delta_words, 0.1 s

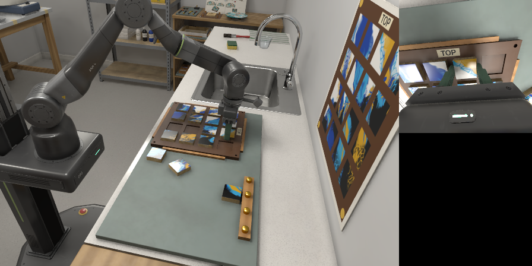R 134 599 857, -1 100 0, -20 0 -98, 51. Base. Camera 642, 3 58 82, 100 -5 0

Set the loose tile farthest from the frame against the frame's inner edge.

R down 1 tipaway 0 open 10 B500500500
